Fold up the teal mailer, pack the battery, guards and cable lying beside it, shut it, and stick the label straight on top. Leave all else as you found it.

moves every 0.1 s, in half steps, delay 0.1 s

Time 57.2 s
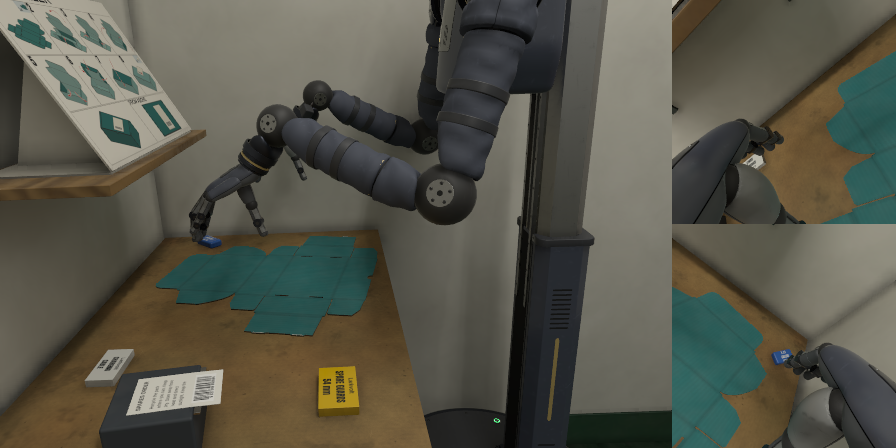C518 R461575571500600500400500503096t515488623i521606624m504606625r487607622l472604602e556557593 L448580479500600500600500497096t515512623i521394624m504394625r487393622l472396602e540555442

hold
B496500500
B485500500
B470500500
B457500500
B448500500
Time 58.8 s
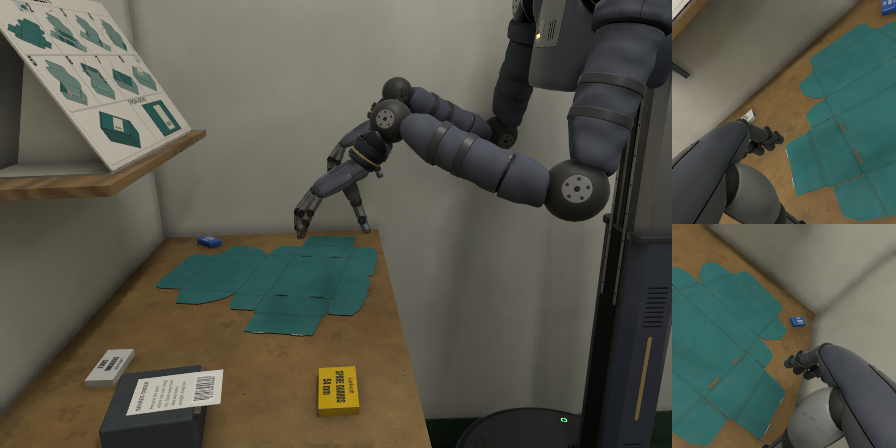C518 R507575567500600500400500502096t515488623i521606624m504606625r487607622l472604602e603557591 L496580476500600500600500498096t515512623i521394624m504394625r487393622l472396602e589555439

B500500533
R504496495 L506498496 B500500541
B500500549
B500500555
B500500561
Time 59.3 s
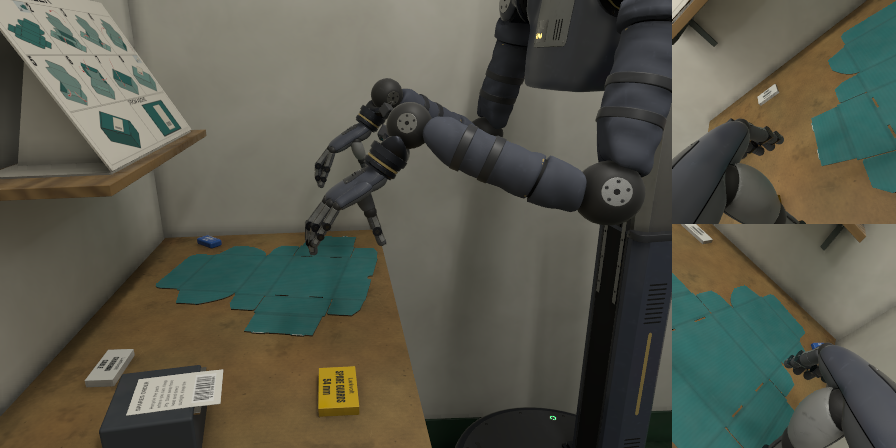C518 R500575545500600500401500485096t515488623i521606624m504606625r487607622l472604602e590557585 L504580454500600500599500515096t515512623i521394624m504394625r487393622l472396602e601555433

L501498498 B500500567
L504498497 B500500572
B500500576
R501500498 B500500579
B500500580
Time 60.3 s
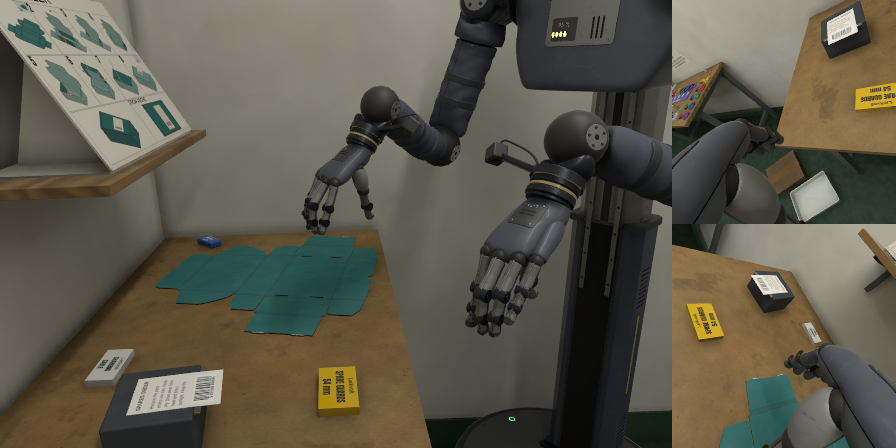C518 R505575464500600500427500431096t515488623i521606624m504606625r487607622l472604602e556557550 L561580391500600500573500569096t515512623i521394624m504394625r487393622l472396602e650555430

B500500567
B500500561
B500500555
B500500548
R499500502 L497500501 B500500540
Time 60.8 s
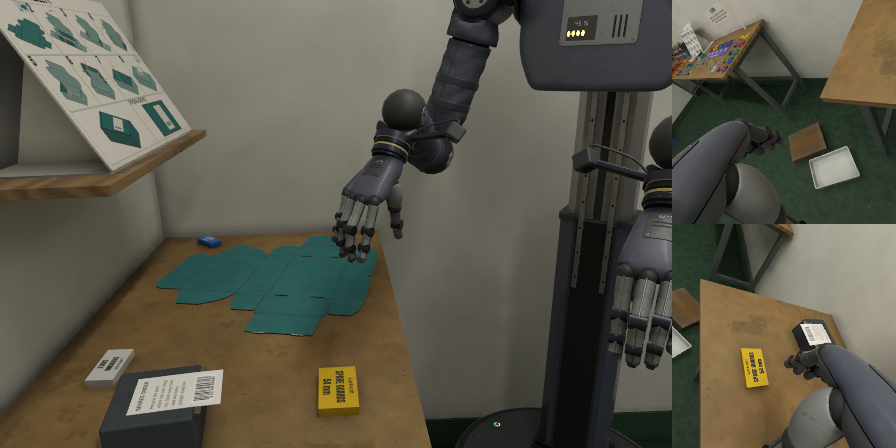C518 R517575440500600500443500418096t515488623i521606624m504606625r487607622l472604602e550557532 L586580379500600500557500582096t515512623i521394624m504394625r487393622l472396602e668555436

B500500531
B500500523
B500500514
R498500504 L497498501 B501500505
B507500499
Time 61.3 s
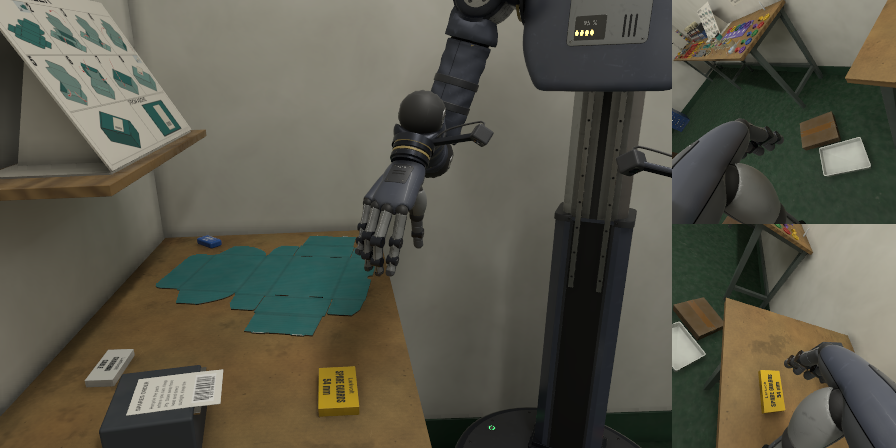C518 R523575432500600500449500414096t515488623i521606624m504606625r487607622l472604602e548557526 L596580376500600500551500586096t515512623i521394624m504394625r487393622l472396602e673555439

B519500496
B532500494
B542500493
B551500492
B558500490
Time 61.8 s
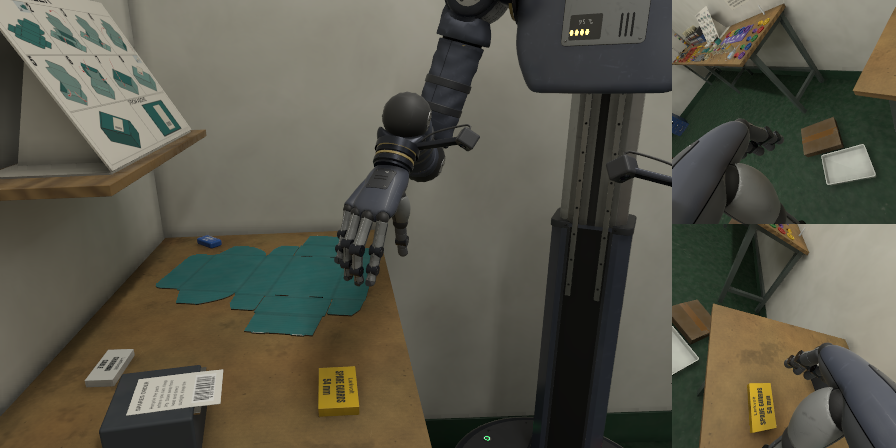C518 R511575418500600500447500415096t515488623i521606624m504606625r487607622l472604602e539557512 L584580361500600500553500585096t515512623i521394624m504394625r487393622l472396602e662555422

B562499489
B562499489
B561500492
B557500493
B551500491
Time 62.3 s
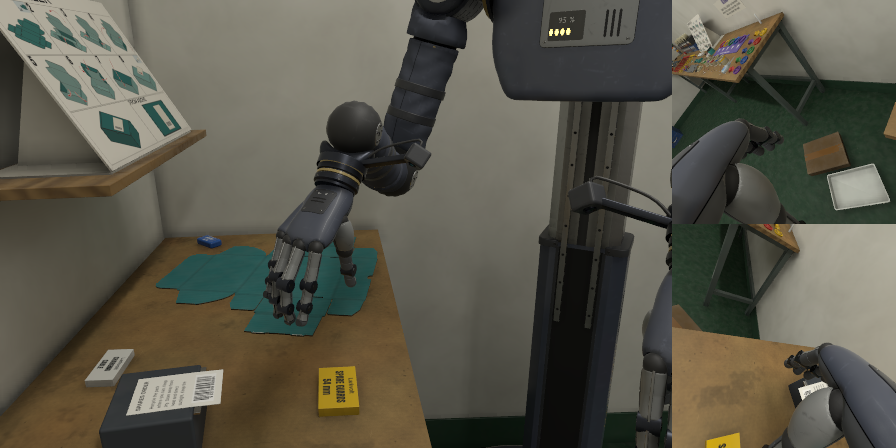C518 R490575394500600500444500417096t515488623i521606624m504606625r487607622l472604602e522557487 L561580334500600500556500583096t515512623i521394624m504394625r487393622l472396602e641555393

B542500492
B531500495
B519500496
hold
B500500496
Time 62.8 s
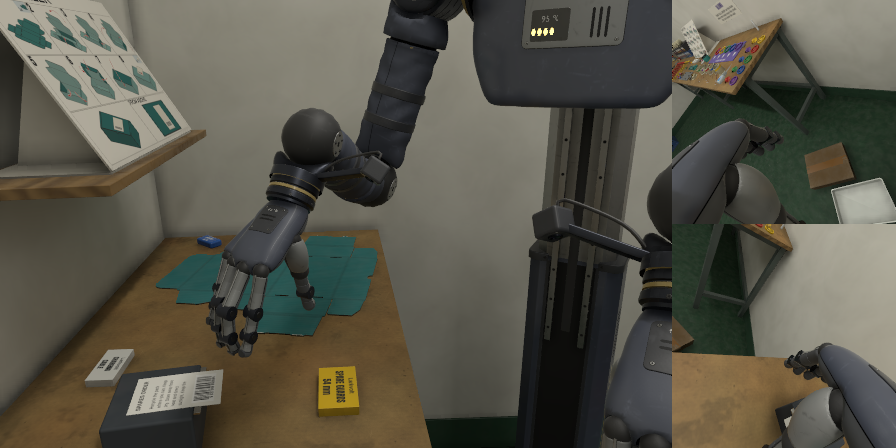C518 R480575384500600500443500418096t515488623i521606624m504606625r487607622l472604602e514557476 L549580323500600500557499582096t515512623i521394624m504394625r487393622l472396602e631555380

B498500489
B498500480
L496502500 B497500472
R496502500 B497500464
B497500456
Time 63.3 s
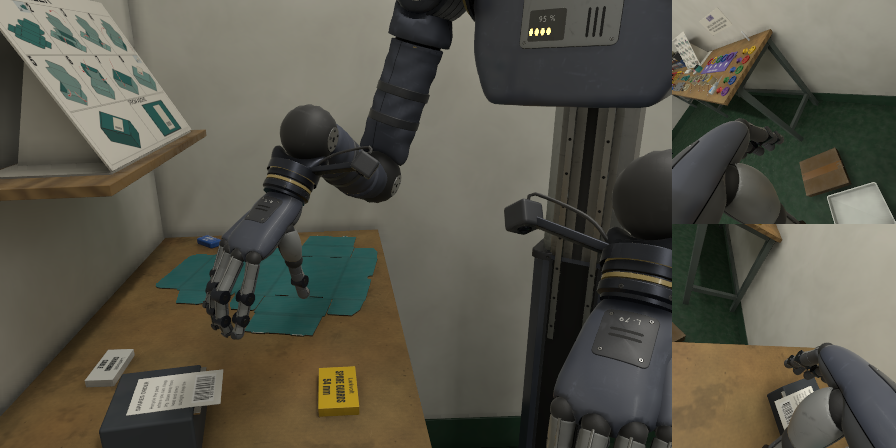C518 R476575395500600500436500423096t515488623i521606624m504606625r487607622l472604602e516557484 L539580328500600500564500577096t515512623i521394624m504394625r487393622l472396602e625555378

B496500449
B495500444
B495500438
R499500502 B495500433
L497500501 B494500428
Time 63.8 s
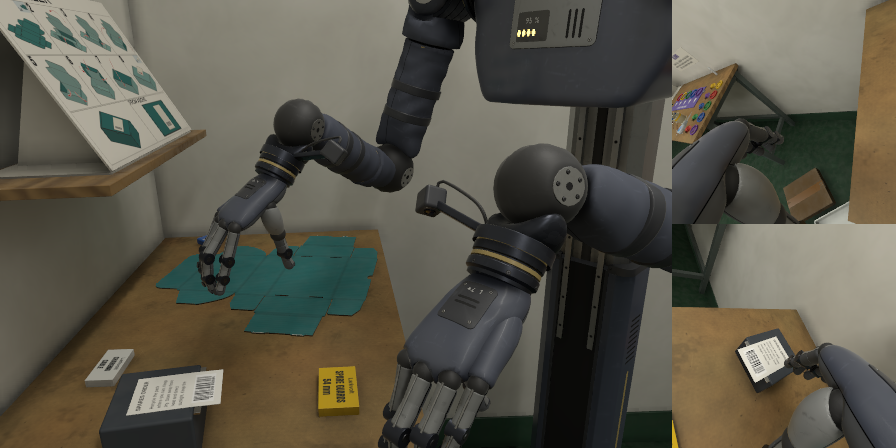C518 R467575425500600500420500439096t515488623i521606624m504606625r487607622l472604602e526557503 L514580346500600500580500561096t515512623i521394624m504394625r487393622l472396602e609555375

B493500425
B493500422
B494500419
B494500418
B493500418
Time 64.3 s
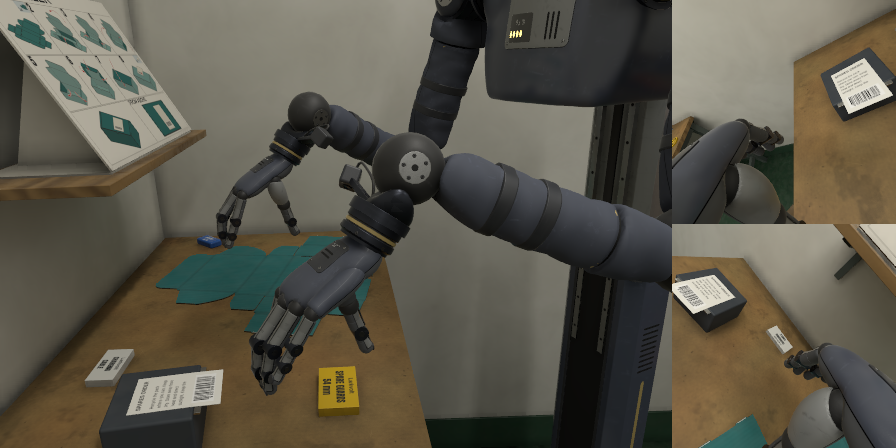C518 R466575468500600500406500466096t515488623i521606624m504606625r487607622l472604602e546557524 L487580378500600500594500534096t515512623i521394624m504394625r487393622l472396602e587555378

L500500500 B493500418
R502498501 B493500418
B493500421
B494500424
B494500428
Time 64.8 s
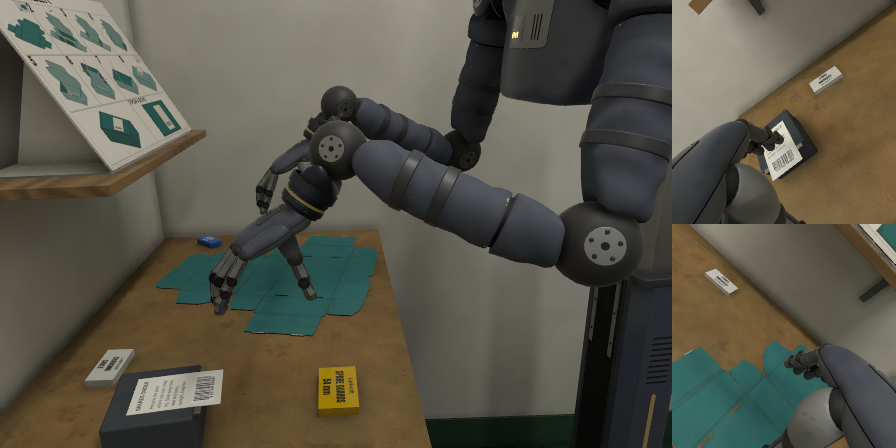C518 R478575509500600500400500495096t515488623i521606624m504606625r487607622l472604602e571557538 L472580417500600500600500505096t515512623i521394624m504394625r487393622l472396602e566555386

B494500432
B494500437
B495500443
R501500498 L501500498 B496500450
R499500497 B497500457
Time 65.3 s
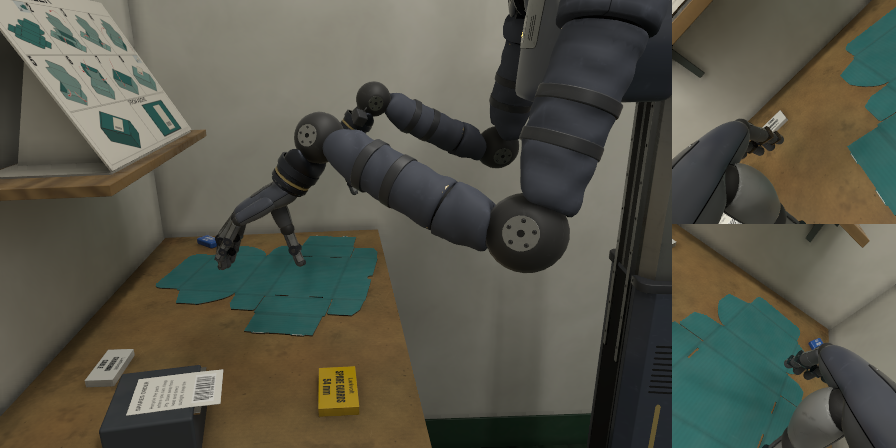C518 R495575536500600500402500519096t515488623i521606624m504606625r487607622l472604602e593557544 L468580449500600500598500481096t515512623i521394624m504394625r487393622l472396602e553555397

B497500464
L499500497 B497500472
B498500480
B499500488
R497500496 L499500497
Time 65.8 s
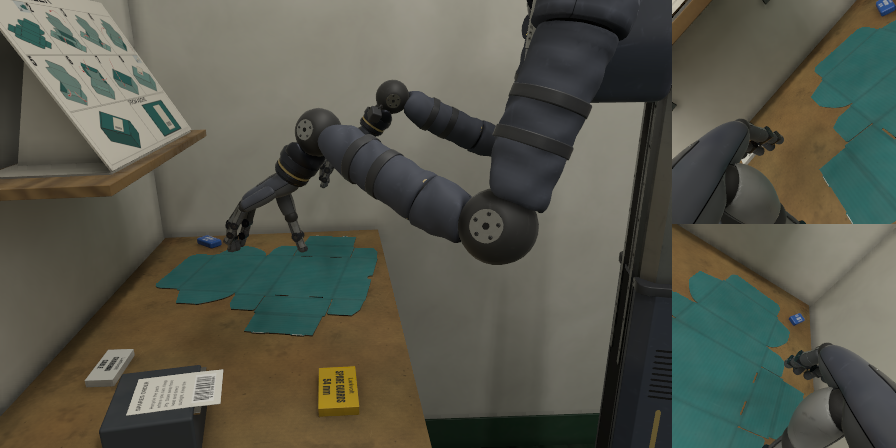C518 R504575547500600500404500528096t515488623i521606624m504606625r487607622l472604602e602557544 L468580462500600500596500472096t515512623i521394624m504394625r487393622l472396602e548555402

hold
R498500499 L499500497
hold
hold
hold
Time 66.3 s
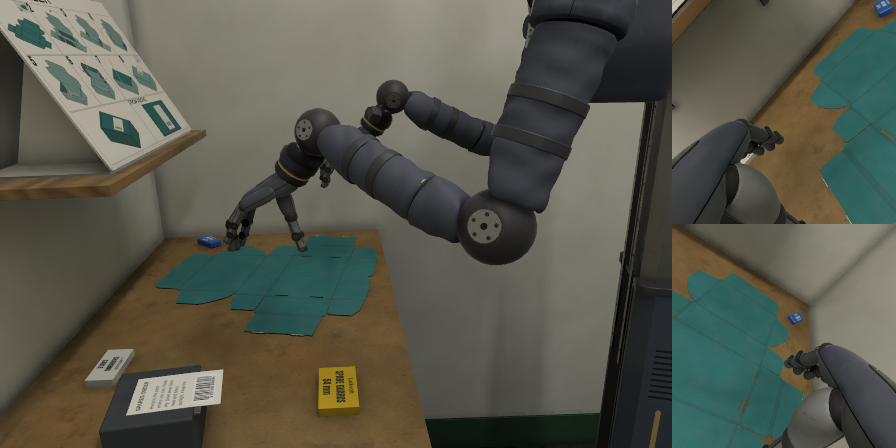C518 R504575546500600500404500528096t515488623i521606624m504606625r487607622l472604602e602557544 L468580461500600500596500472096t515512623i521394624m504394625r487393622l472396602e548555402

hold
hold
R499500497500498500500
R494500490501492498500
R484502482500482496500
R477502469498470495500
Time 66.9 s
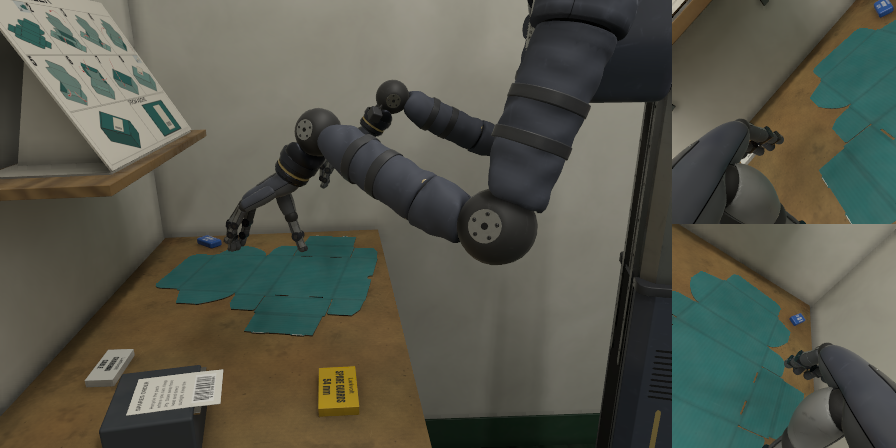C518 R503575545501600500403501524096t515488623i521606624m504606625r487607622l472604602e599556545 L468580461500600500596500472096t515512623i521394624m504394625r487393622l472396602e548555402

R469502459499460493500
R465502452502450492500e451480532
R465500448500440491500e445472540
R467498449500434491500e438466541
R470494457500430491500e435458542
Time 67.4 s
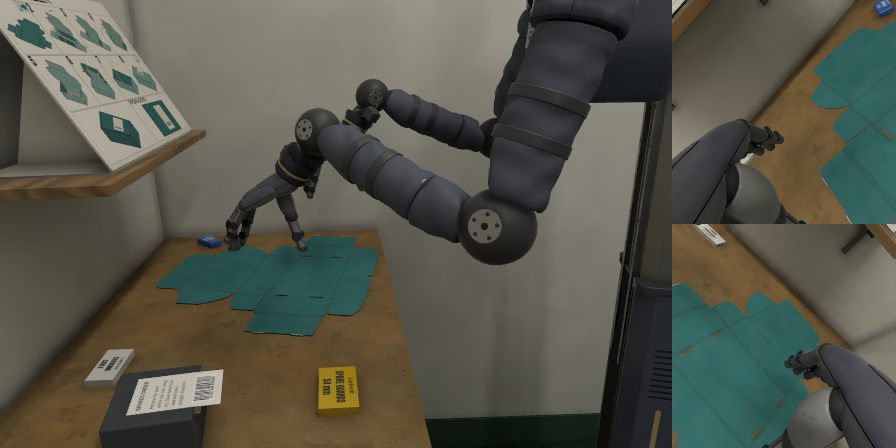C518 R494575531509600503405510472096t515488623i521606624m504606625r487607622l472604602e585550554 L468580461500600500596500472096t515512623i521394624m504394625r487393622l472396602e548555402

R474490466499430493500e435450544
R475486477499432493500e434444546
R477480491496434494500e436438545
R478472505493438497500e444432544
R479466516491446500500e452428541
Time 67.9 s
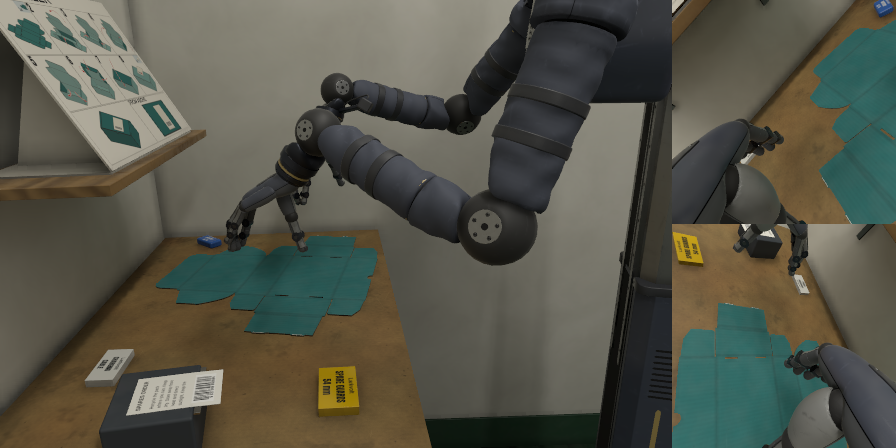C518 R488572526511599509436514424096t515488623i521606624m504606625r487607622l472604602e568534566 L468580461500600500596500472096t515512623i521394624m504394625r487393622l472396602e548555402

R479462525490454502500e458430537
R478458532489462504500e464432534
R478456536490470506500e471436528
R478454536489476508500e477440525
R480458533489482508500e483448521
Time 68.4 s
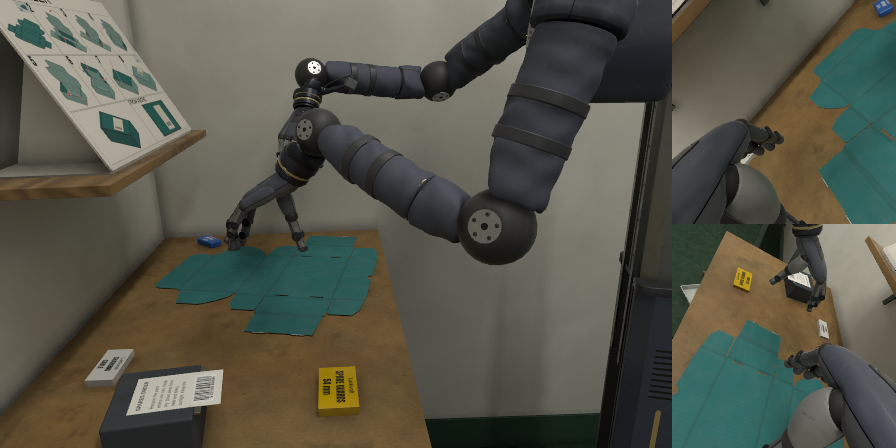C518 R481561534505600503469505405096t515488623i521606624m504606625r487607622l472604602e559516574 L468579461500600500596500472096t515512623i521394624m504394625r487393622l472396602e548555402

R483464527492486507500e484458515
R488472521495490506500e493472510
R493482514496496505500e497484507
hold
R500498500500500500500
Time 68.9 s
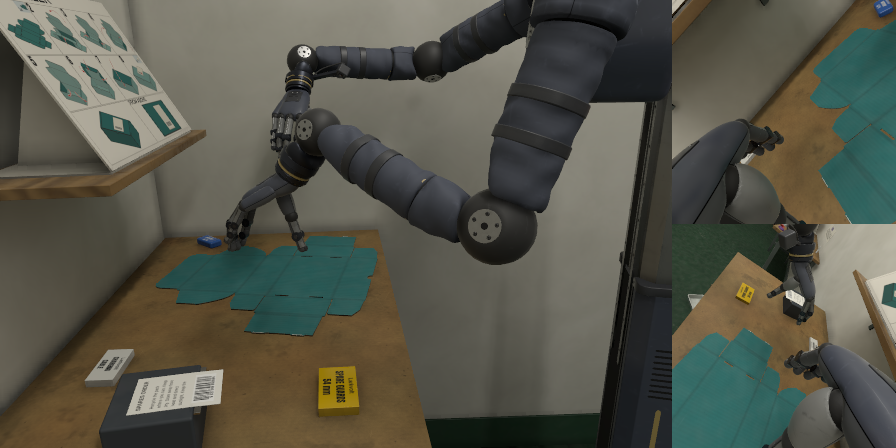C518 R478553540499600497478497402096t515488623i521606624m504606625r487607622l472604602e557509577 L468580461500600500596500472096t515512623i521394624m504394625r487393622l472396602e548555402

hold
hold
hold
R500500500 L500498504
L502490519504502500500
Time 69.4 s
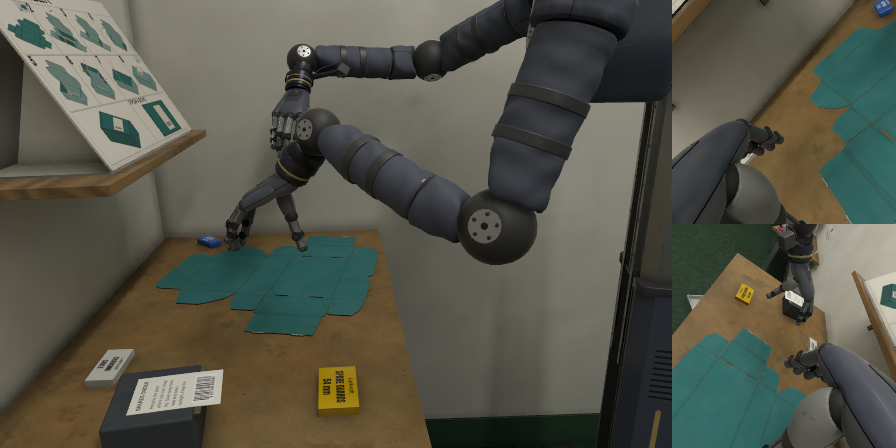C518 R478553540499600498478497402096t515488623i521606624m504606625r487607622l472604602e557509577 L468579462500600500596500472096t515512623i521394624m504394625r487393622l472396602e548555402

L505478540512504499500e483494507
L508464566517508497500e469488510
L514452587522510495500e458484518
L523440606526514492500e452480526
L536428619527516491500e443474531
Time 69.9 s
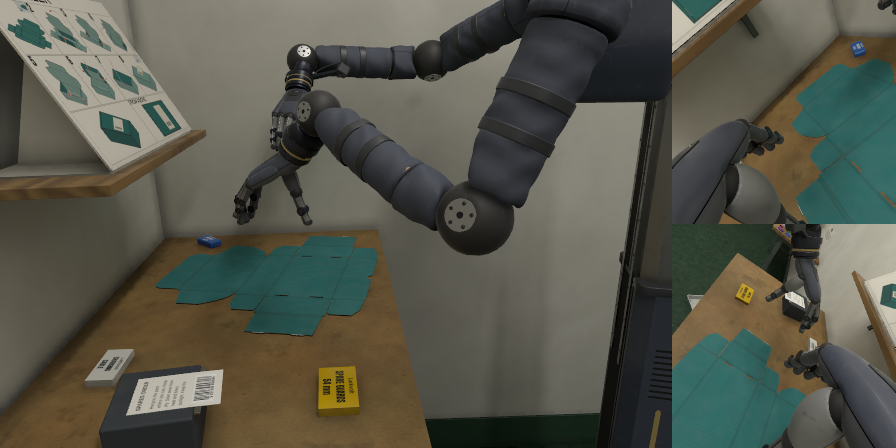C518 R478553540499600498478497402096t515488623i521606624m504606625r487607622l472604602e557509577 L472569482505598517593502464096t515512623i521394624m504394625r487393622l472396602e539552407

L552418627528520487500e438466532
L569412626527522484500e433458534
L585412620523524480500e429448537
L601416608517526475500e428440539
L614426592510526474500e430432540
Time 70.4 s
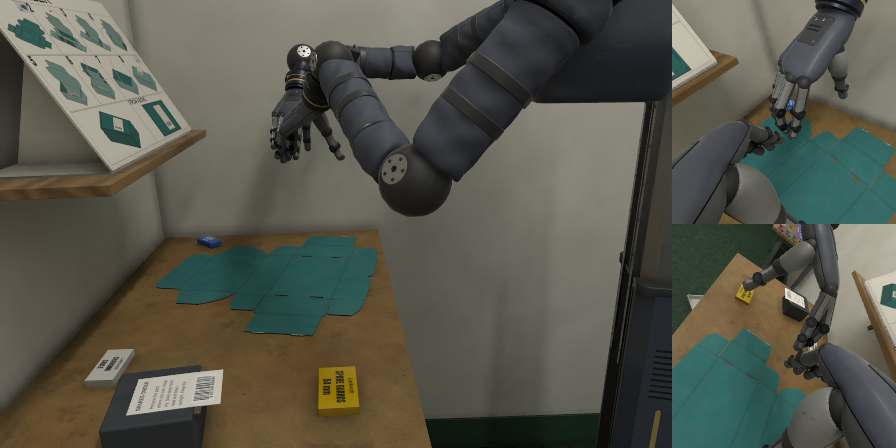C518 R478553540499600498478498402096t515488623i521606624m504606625r487607622l472604602e557509577 L493545516526590534584497445096t515512623i521394624m504394625r487393622l472396602e520539417

L621440571500524471500e431424538
L623454550491522472500e435416538
L616470526482518474500e443410535
L604486505474512475500e450404531
L590498488468504478500e457404530
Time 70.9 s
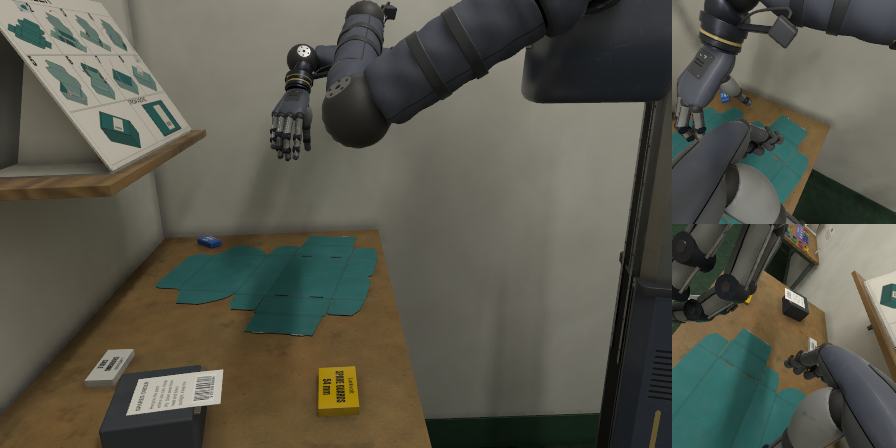C518 R478553540499600497478497402096t515488623i521606624m504606625r487607622l472604602e557509577 L525535527552584517569470434096t515512623i521394624m504394625r487393622l472396602e504516427

L572508475464498483500e465404527
L555514464460494486500e473406525
L539516456460488490500e480414519
L524516454461486494500e485416517
L513514455463484498500e490422515
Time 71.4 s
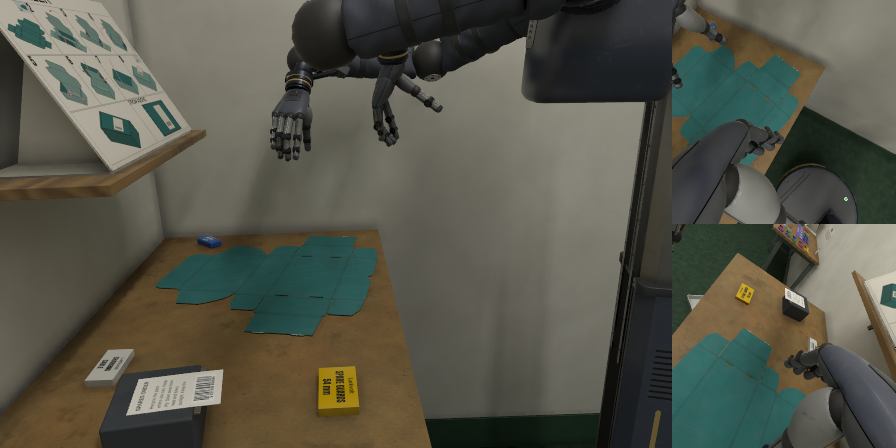C518 R478553540500600497478497402096t515488623i521606624m504606625r487607622l472604602e557509577 L540538516561579493569442456096t515512623i521394624m504394625r487393622l472396602e497492433

L505510458469482501500e497440512
L501508465475484501500e497450505
L499508473481488502500e499460506
L498504481487492500500e500474504
L498500490493496501500e500484504
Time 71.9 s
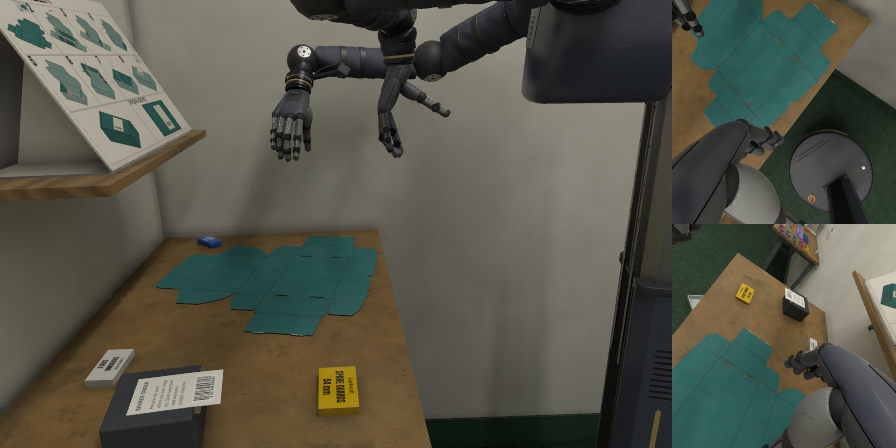C518 R478553540499600497478497402096t515488623i521606624m504606625r487607622l472604602e557509577 L540540507562577484574436479096t515512623i521394624m504394625r487393622l472396602e496479435

L500500496497498501500
L501500498
hold
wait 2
R500506500e500506500 L500508500e500506500
R500518500e500518500 L500520500e500518500
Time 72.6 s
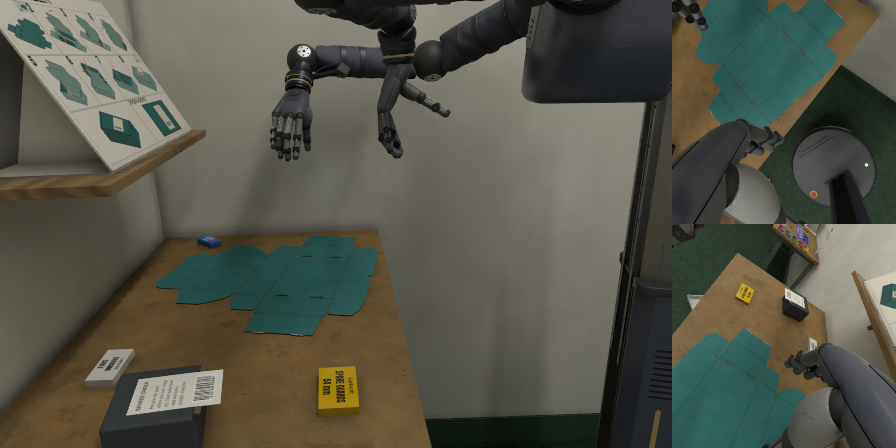C518 R478554540499600498478497402096t515488623i521606624m504606625r487607622l472604602e557509577 L540541506562577484574436481096t515512623i521394624m504394625r487393622l472396602e496479435

R500532500e500532500 L500530500e500532500
R500542500e500540500 L500540500e500542500
R498550499e501544498 L500550500e500546500
R500550500e501544498 L500550500e500544500
R501542498e500542500 L500542500e500542500
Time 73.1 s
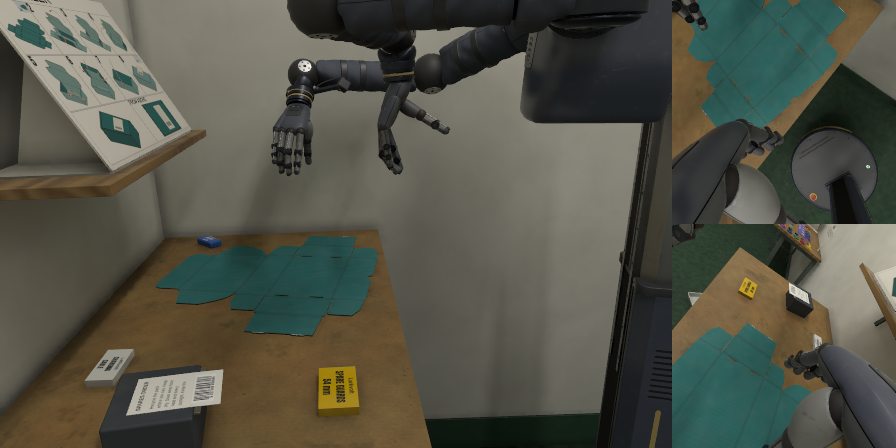C518 R477564540500600497478497402096t515488623i521606624m504606625r487607622l472604602e557520577 L540552506562577484574436481096t515512623i521394624m504394625r487393622l472396602e496490435

R500538500e500540500 L500538500e500540500
R500538500e500540500 L501540498e500540500
R500540500e500540500 L500540500e500540500
R500542500e500542500 L500540500e500540500
R500540500e500542500 L500540500e500540500
